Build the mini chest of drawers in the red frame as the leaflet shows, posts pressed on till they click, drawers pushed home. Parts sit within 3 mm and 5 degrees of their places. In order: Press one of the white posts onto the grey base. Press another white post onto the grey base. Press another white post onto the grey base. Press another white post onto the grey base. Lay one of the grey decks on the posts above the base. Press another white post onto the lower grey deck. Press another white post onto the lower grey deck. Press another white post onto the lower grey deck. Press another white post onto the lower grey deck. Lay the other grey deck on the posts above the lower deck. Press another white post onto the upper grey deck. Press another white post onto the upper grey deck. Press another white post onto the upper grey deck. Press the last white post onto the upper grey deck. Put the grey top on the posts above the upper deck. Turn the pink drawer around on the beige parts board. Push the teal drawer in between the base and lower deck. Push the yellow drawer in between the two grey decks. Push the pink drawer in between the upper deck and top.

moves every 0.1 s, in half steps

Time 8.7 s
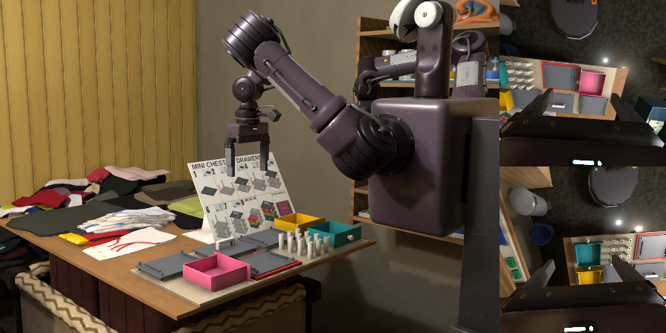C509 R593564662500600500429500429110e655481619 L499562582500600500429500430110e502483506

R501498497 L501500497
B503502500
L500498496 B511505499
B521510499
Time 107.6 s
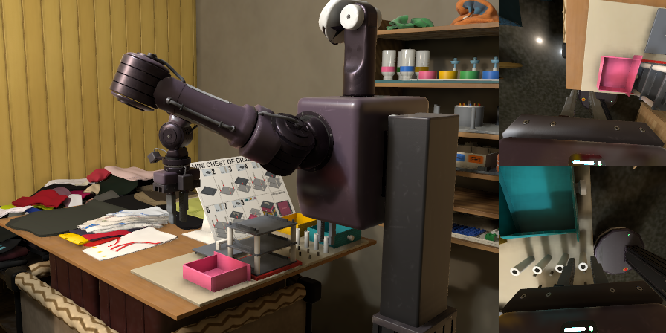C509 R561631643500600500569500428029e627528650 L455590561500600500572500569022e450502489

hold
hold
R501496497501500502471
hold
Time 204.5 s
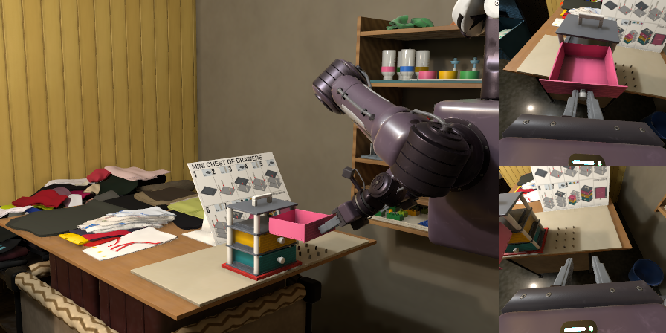C509 R595598625445561556572501570036e705523584 L548599578439560551564500577016e547505517

L478498517
L479498519
L481498518503500501500
L484498512
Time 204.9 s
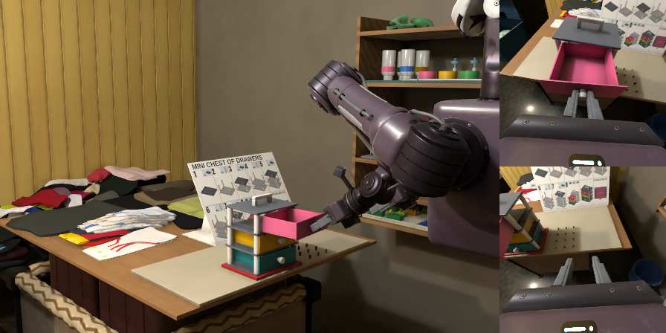C509 R595598625445561556572501570036e705523584 L544599583439560551564500577016e544505516

L489498509
L491496505500502500500
L493496504500504500500
L493498504
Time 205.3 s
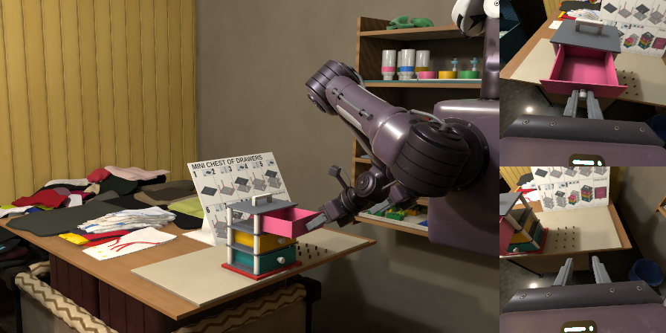C509 R595598625445561556572501570036e705523584 L541599585439560552565500576016e543505515

L492498502500504500500
L490498503
L487498505502506499500e479506491
L479498508503508501500e465514488
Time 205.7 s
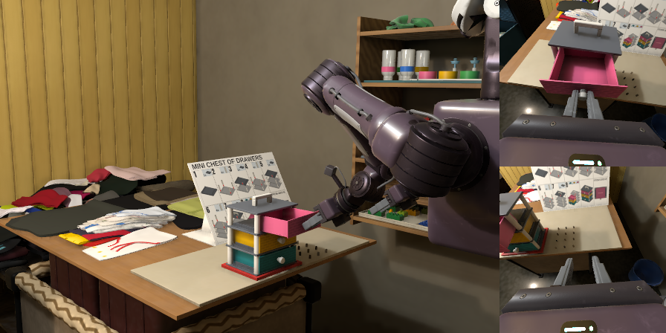C509 R595598625445561556572501570036e705523584 L539599586440560553567500575016e540505514

L475498512503508501500e470510488
L469498518500506500500
L465498523500504500500
L462498527500504500500
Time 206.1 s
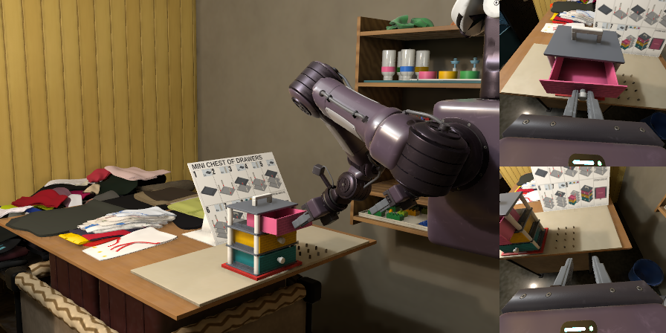C509 R595598625445561556572501570036e705523584 L532599591443560556571500571016e534506511

L463500528500504500500
L467500526e485518497
L472500523e480528498
L480500516
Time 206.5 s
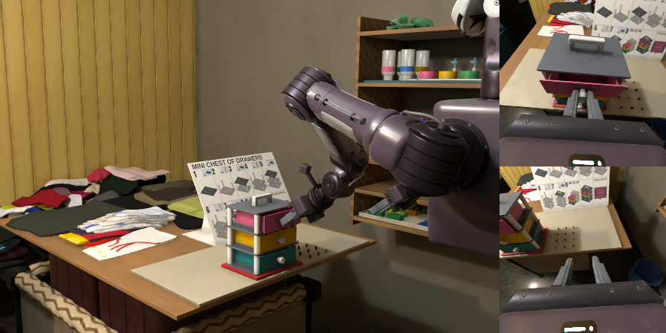C509 R595598625445561556572501570036e705523584 L525599597444560557572500570016e530509510

L485500511
L492500507
L497500502
hold
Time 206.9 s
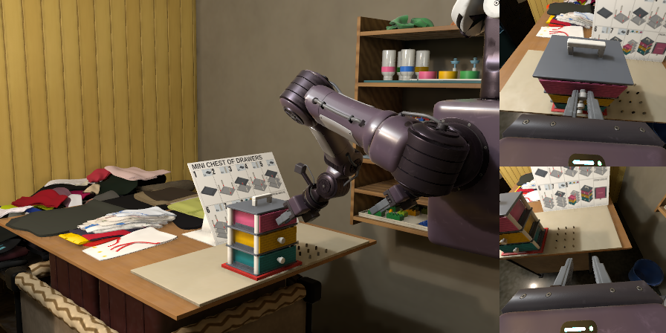C509 R595598625445561556572501570036e705523584 L523600600445560557572500569016e530510510

hold
hold
hold
L499498498500500500520
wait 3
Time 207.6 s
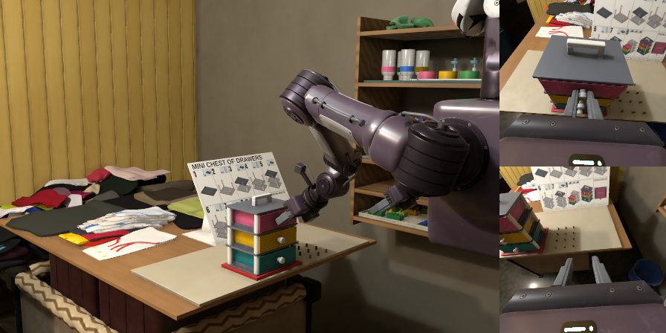C509 R595598625445561556572501570036e705523584 L522600600445560558572500569022e530510510

hold
hold
L503498494
L512492484
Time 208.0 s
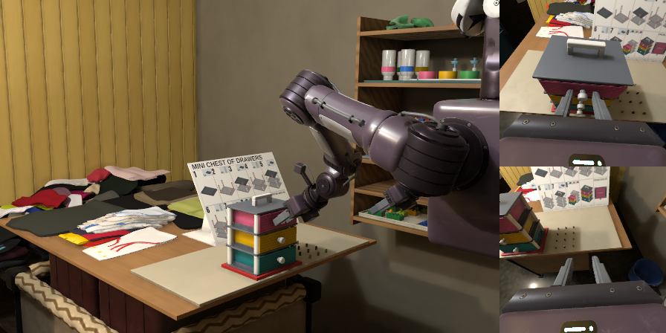C509 R595598625445561556572501570036e705523584 L522600600445560557572500569036e530510510

L521484472
L525476455
L525468439
L516462433
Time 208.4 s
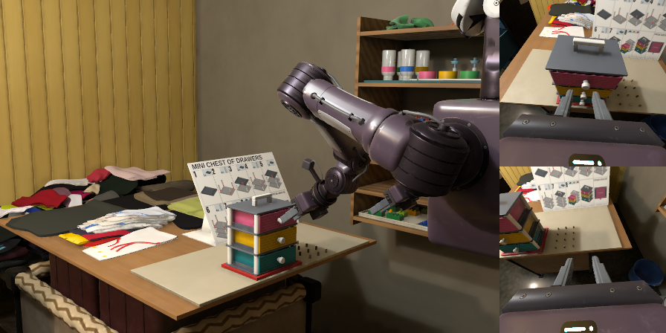C509 R595598625445561556572501570036e705523584 L527595591445560558572500569036e528506506

L506462434
L501470446
L501478462
L501488481500498500500
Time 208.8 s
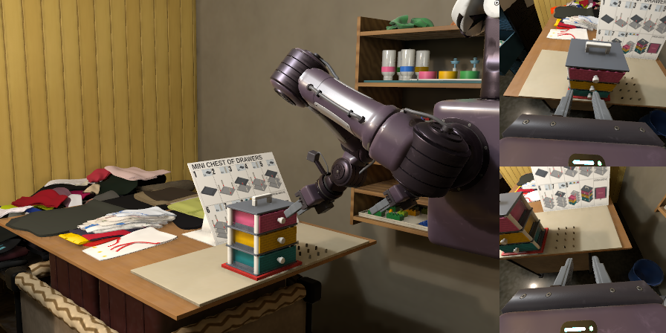C509 R595598625445561556572501570036e705523584 L528588580445560558572500569036e524500499

hold
hold
hold
hold
hold
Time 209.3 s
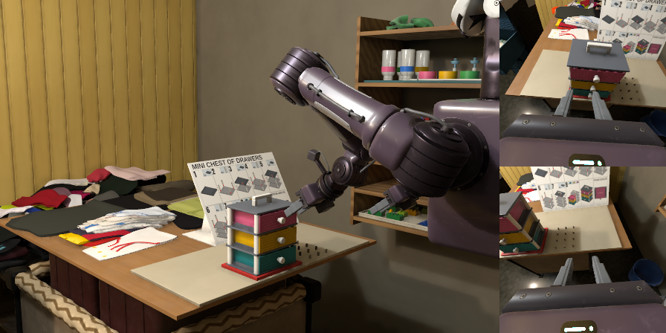C509 R595598625445561556572501570036e705523584 L529588580444560557572500570036e524500499

L499500494
hold
hold
hold
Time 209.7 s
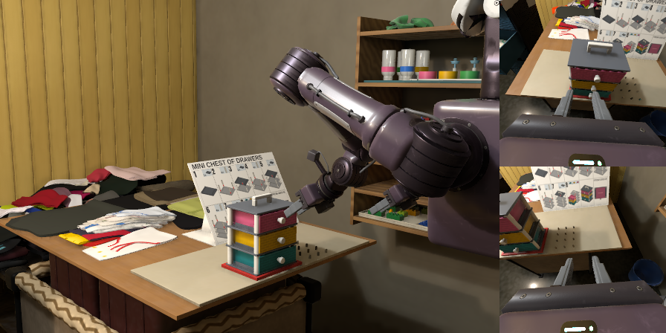C509 R595598625445561556572501570036e705523584 L528588579444560557572500570036e524500499

hold
hold
hold
hold
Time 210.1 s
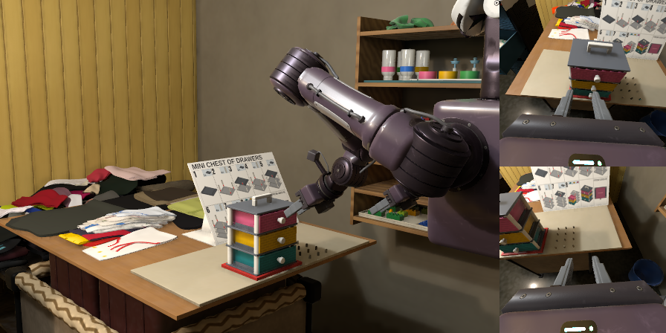C509 R595598625445561556572501570036e705523584 L528588579444560557572500570036e524500499

hold
hold
hold
hold
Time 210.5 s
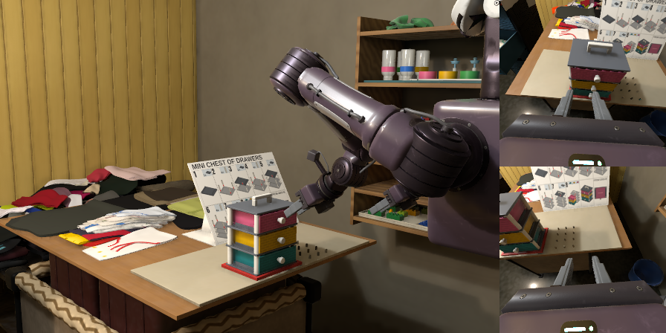C509 R595598625445561556572501570036e705523584 L528588579444560557572500570036e524500499

done
